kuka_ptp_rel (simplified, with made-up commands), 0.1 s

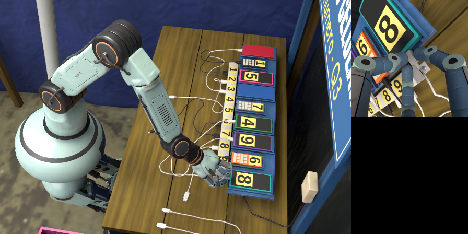R joints 38 28 119 117 26 42, 471 -294 88, 64 -11 -76, -75 12 -65, 14, tips 0 -11 143, 16 6 146, -16 5 146. Torso joints 243. Base. Camera 222 -912 1232, 8 61 -78, 99 -15 -1

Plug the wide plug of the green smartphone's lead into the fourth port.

PTP_REL {A1 0.17, A2 -1.04, A3 0.83, A4 0.00, A5 -0.22, A6 0.34}
GRIP(26.7)
SET_thumb({thumb_x 0.0, thumb_y -2.0, thumb_z 0.7})
SET_index({index_x 1.5, index_y 1.4, index_z 0.0})
SET_middle({middle_x -1.3, middle_y 0.7, middle_z 0.1})
